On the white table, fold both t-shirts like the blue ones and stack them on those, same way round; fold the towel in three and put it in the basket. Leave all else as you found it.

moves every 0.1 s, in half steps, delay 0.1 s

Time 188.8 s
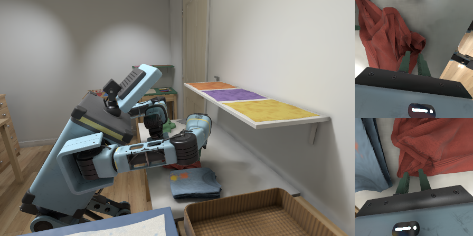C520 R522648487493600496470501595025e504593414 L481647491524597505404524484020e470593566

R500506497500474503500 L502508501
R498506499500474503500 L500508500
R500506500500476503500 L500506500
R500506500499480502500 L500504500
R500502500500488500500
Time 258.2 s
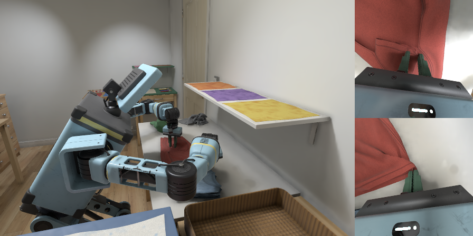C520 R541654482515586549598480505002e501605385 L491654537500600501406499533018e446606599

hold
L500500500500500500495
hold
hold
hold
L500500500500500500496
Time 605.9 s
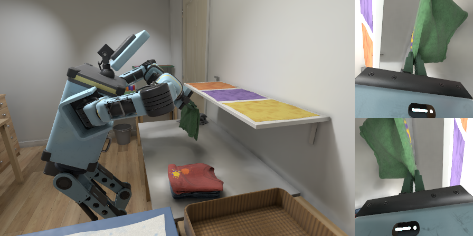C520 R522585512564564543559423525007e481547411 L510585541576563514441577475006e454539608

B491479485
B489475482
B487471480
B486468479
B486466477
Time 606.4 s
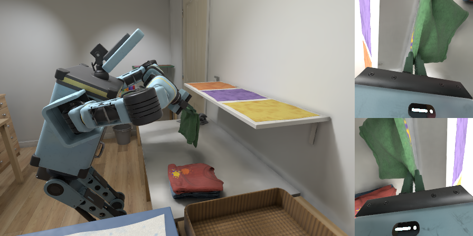C520 R518585487567564539561423521007e471547388 L508585516577563508439577479006e458539587

B485465476
B485465475
B485465476
B485466476
B486468478
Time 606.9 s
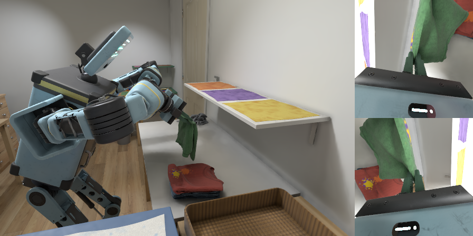C520 R511585453570563532563423515007e454547360 L504585483577563501438577485006e460539559

B487471479
B489474482
B491477485
B492482488
B494487491
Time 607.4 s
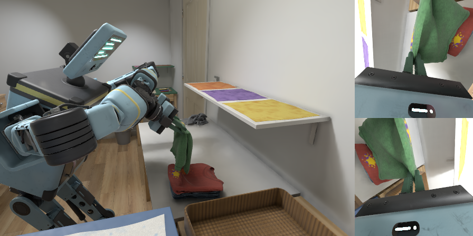C520 R503585430572563528563423511007e441548341 L498585461577563496437577490006e460539540

B497492494
hold
hold
hold
hold
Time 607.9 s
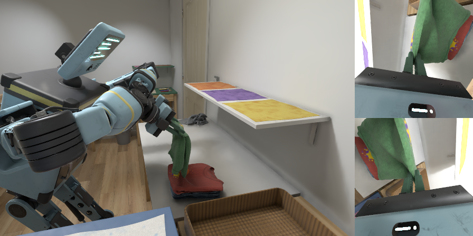C520 R503585428572564527563423510007e439547339 L498585458577563495437577490006e460539537

L498500499
hold
hold
hold
hold
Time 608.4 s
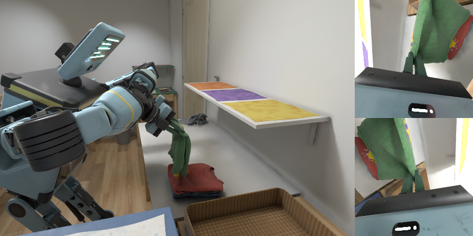C520 R502585427572563527563423510007e439547339 L498585458577563495437577490006e460539537

hold
hold
hold
hold
hold
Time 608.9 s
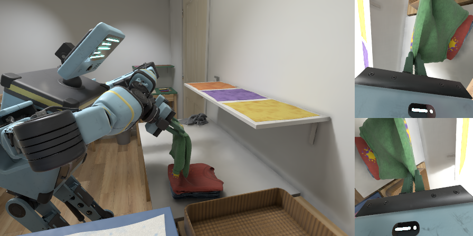C520 R502585427572563527563423510007e439547339 L498585458577563495437577490006e460539537

hold
hold
hold
hold
hold
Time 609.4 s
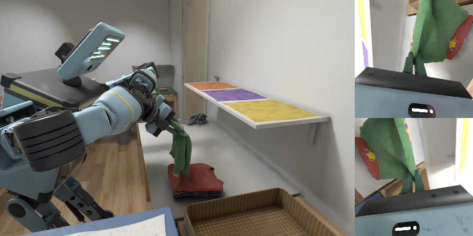C520 R502585427572563527563423510007e439547339 L498585458577563495437577490006e460539537

R516500502501500498500 L516500502501500498500
R532500504501502496500 L533500503502500497500
R540502503 L542502505501500496500
R543502503501502496500 L545502504501502496500
R545502504501502493500 L546504506501502496500
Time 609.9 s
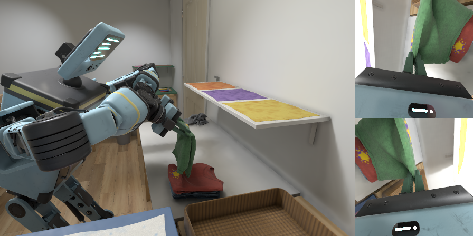C520 R511585428574561526561422509007e442549341 L506585459579561496439578491006e460541538

R546502506 L549504505502500494500
R549504505501502496500e517502521 L549504505502500494500e502506497
R549506505501504493500 L549506505502500494500e502504497
R549506505501504493500 L551506506502500494500
R552506505502502494500 L552508505502502494500
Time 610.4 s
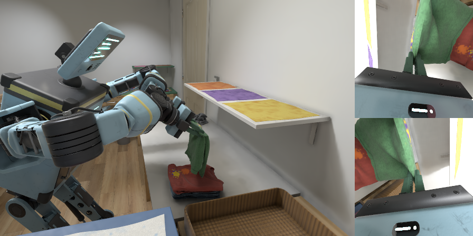C520 R524587430578557524557418508007e447551347 L520586460582557497443582492006e461543537

R552508505501502493500 L552510505502502494500
R549508505502500491500 L552508505501500493500
R548510507502500491500 L552510505502500491500
R549512505502502491500 L549514505502500491500
R549514505502500491500 L546516506501500493500e506512492
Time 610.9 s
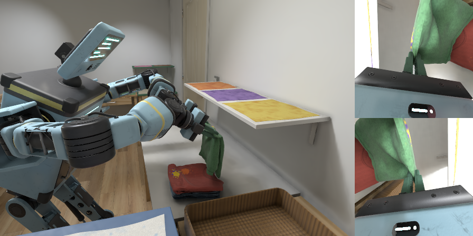C520 R538590432582552524552415507007e451556353 L534590462586552497448585494006e463548536

R546516506501500493500 L545516507501500493500
R542516505501500493500e513510523 L544514506501500493500
R542516505501500493500e511512521 L541518506501500493500
R539516505502500494500 L536518505501500493500
R532516504502500494500 L532514504502502494500
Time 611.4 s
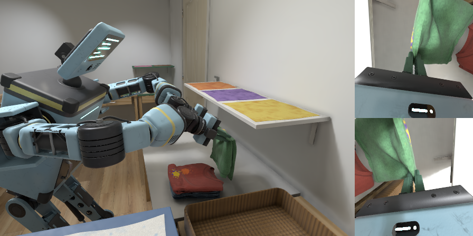C520 R550594433585547525547412506007e455560359 L546594463589546498454588494006e465553533

R517508501 L519508502
hold
R500496500
hold
hold
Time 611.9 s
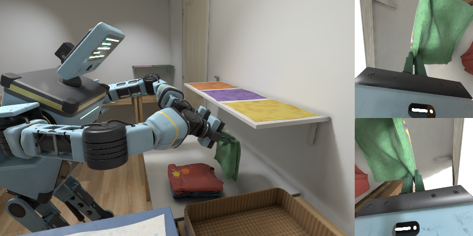C520 R552595433586545525545411506007e456562360 L548595464589545497455589495006e465554533

hold
hold
hold
hold
hold
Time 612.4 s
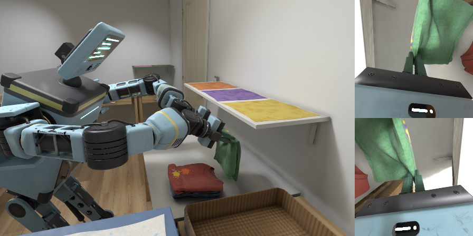C520 R552595433586545525545411506007e456562360 L548595464589545497455589495006e465554533

hold
hold
hold
hold
hold
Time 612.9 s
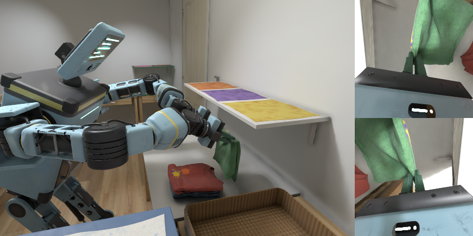C520 R552595433586545525545411506007e456562360 L548595464589545497455589495006e465554533

hold
hold
hold
hold
hold
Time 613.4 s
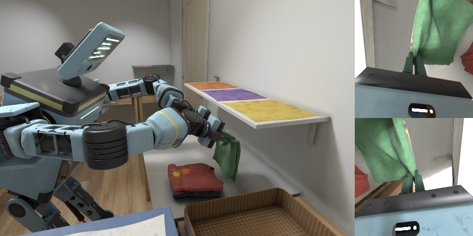C520 R552595433586545525545411506007e456562360 L548595464589545497455589495006e465554533

hold
hold
hold
hold
hold
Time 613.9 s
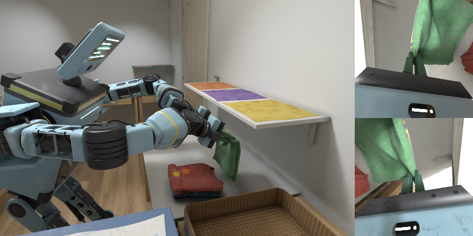C520 R552595433586545525545411506007e456562360 L548595464589545497455589495006e465554533

R500512500 L500512500498500499500
R499526502 L500524500
R497532500 L499530502
R497530500501502498500 L499530502
R496526499 L497526500
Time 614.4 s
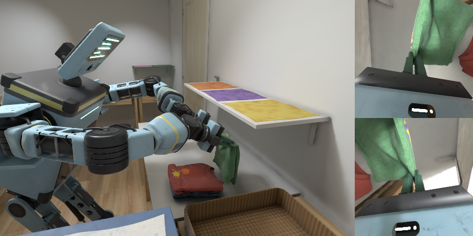C520 R552601433586545525545411506007e456566360 L548601464589545497455589494006e466558533

R493524499 L496522499
R491516498 L493516499
R488512499 L488510499e500498500
R480506497499500502500 L481506498
R471504495e492492484 L472504496500500500500
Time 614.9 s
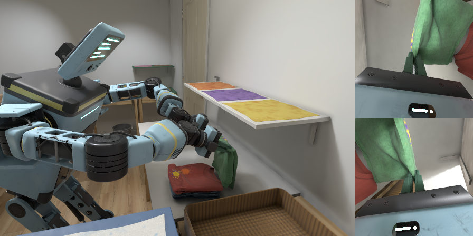C520 R549606433586545525545411506007e455569358 L545606463589545497455589494006e466559533

R465502496 L465504496499500502500
R462504496502500501500 L461504495
R464506495 L461506495
R466504494 L465504496502500501500
R467506497499500502500 L468506496500500503500
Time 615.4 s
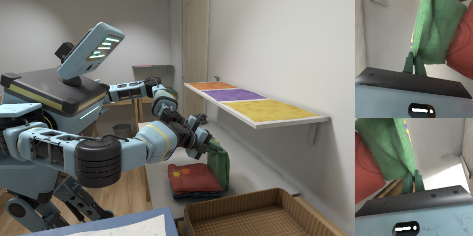C520 R539607432585546525546411505007e452569353 L535607462589546497454588494006e466559535

R470508497499500504500 L471506495
R472508496 L472508496500500503500e500498500
R472508496 L472508496e500492497
R474508498499502502500 L472508496
R474508498 L474508498500500503500
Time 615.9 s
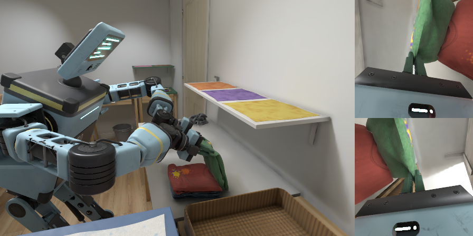C520 R531609431584548524548412506007e450569349 L527609461588548497452588494006e465558535

R476510499500500503500 L478510498
R481508498 L481508498
R488506499 L488504499
R496502499
L500500500
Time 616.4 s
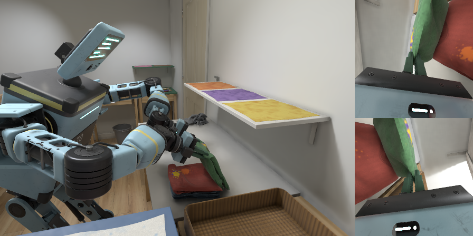C520 R527611431584549524549413506007e449571347 L523610461587549497451587494006e465559535

hold
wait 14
R493504499e498494496 L491504498499500502500
R484510498500500503500 L484510498
R482512497 L481512498
R480514497 L478514498500500503500
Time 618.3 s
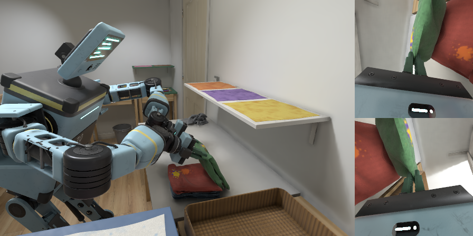C520 R524612430583550524550414506007e449570347 L520612460587550497450587493006e466560535

R480516497500500503500 L477516497
R478516496 L477516497500500503500
R477516497499500502500 L477516497
R477518497499500502500 L477518497500500503500
R477518497500500503500 L475520496500500503500e502504494
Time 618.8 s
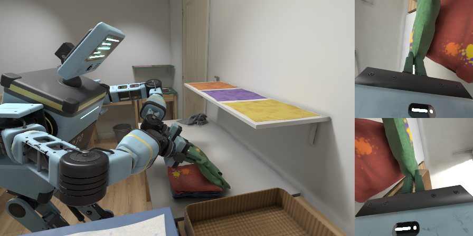C520 R518617429582552524552415507007e447573344 L514617460585552496448585493006e466563535

R477520497500500503500 L475520496500500503500
R477520497500500503500 L475518496500500503500
R477520497499500504500 L475520496499500504500
R477522497499500504500 L477522497499500504500
R477524497499500504500 L477522497499500504500
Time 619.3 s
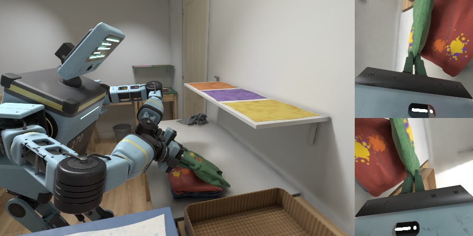C520 R511622428580555524555417507007e446576343 L507622458584555496445583492006e466566533

R477524497e496506495 L477524497
R477522497500500503500 L477524497502500504500
R477522497501500506500 L478522498501500506500
R480522497 L480520497
R480524497499500504500 L480522497499500504500e501508493
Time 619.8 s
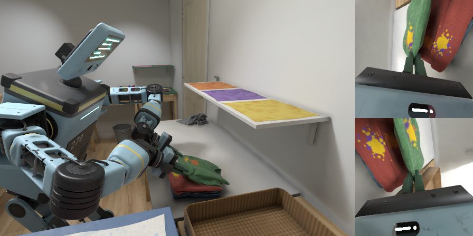C520 R505629428578557524558419507007e444578341 L501629458582558496442581492006e467570532

R480522497499500504500 L480522497e501506493
R481518498499500504500 L481520498500500503500
R484522498 L483520499499500504500
R486520499500500503500 L486518499499500504500
R486516499500500503500 L487516497500500503500
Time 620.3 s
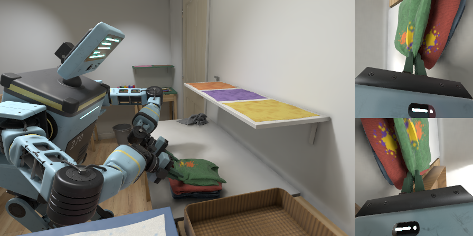C520 R500634427576560524560421508007e443581341 L496634457579561496439579491006e467573530

R491508498500500503500 L491510498
hold
hold
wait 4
R494502501499500502500 L496500499500500503500
R490502500499500504500 L490502500501502506500
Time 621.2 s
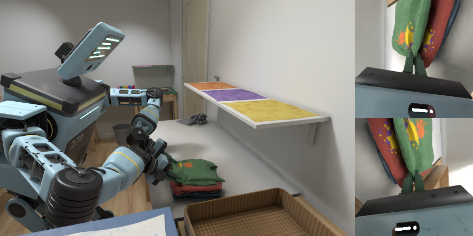C520 R499635427576561524561421508007e443581340 L495635457579561496439579492006e467574530

R487502500 L487502500501502506500
R486502499499502504500 L487500500499500504500
R487502497501502506500 L488500499501500506500
R490500500501500506500 L490502500
R493500499 L493500499500502503500
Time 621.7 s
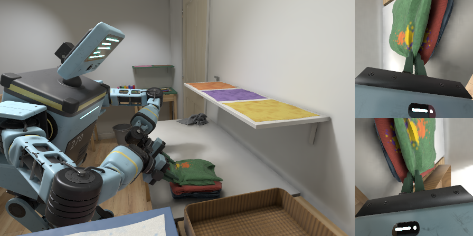C520 R496636427573564523565424508007e443581340 L492636457576565496435576492006e467574530

R497500500 L497500500
hold
hold
hold
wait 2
R500498500500500500506 L500500500500498500507
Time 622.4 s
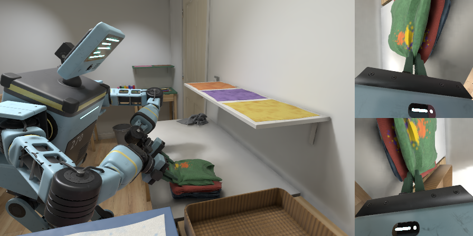C520 R495636427572565523565425508007e443581340 L491636457575565495434575493006e467573531

L503498500
R503498500500500500509 L503498500500500500507
R503498500 L503498500
R503496500500500500506 L502498501498500499505
L502498501
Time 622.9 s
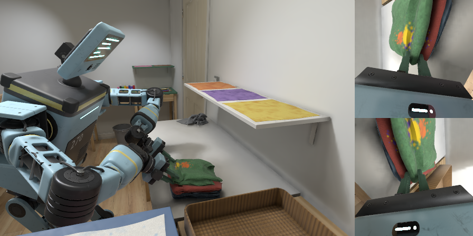C520 R496635427572565523565425508026e443580340 L492635457576565495435575492025e467573531

L502498501
hold
hold
hold
R491496498500500500505 L491496498501500498505
R482490497500500500509 L481492495503500500509
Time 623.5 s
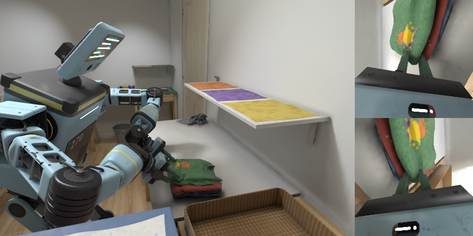C520 R496635426572565523565425508026e443580340 L492635457576565495435575492025e467573531

R477488497 L474490495e503492487
R474490498499502502500e498490496 L471490495e504492488
R470492497499500504500e498490496 L468492496499500502500e501496488
R465492496499500504503e495492494 L467490497499500504503
R470490497499500504500 L471490498501500506500
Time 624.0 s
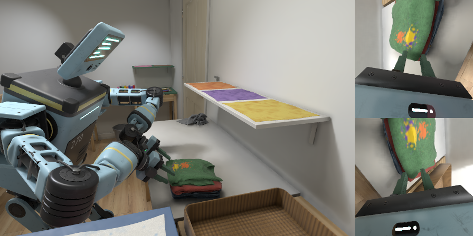C520 R488632426571566523567426508038e441578338 L484633456575566495434575492038e467572527

R481486498499500507500 L481488498499500507500
R490484500500500510500 L491486498500500510500
R494482501497500513500 L496482499499500512500
R499478502499500514500 L498478499497500513500
R502474501499500514500 L500474500498500516500
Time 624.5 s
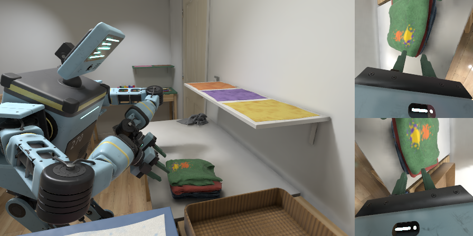C520 R484628425565573522573432509038e442573337 L480628455569572495428569492037e467569530

R503470500499500514500 L503470500499500514500
R504468501499500514500 L504470501497500513500
R507468501497500513500 L507470501497500513500
R509468502499500512500 L509468502499500512500
R509468502499500512500e504468508 L512468501500498510500
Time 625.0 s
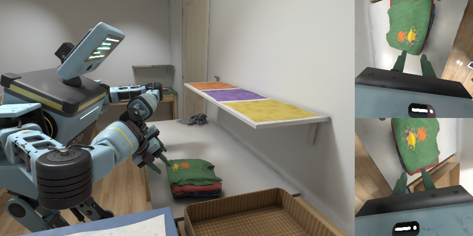C520 R485620425555581520581442510038e442565338 L481620455559581493419558490037e466564534

R509470502500500510500e504470511 L510472500500500510500
R507482501 L507482501
L502494501
hold
R500500500
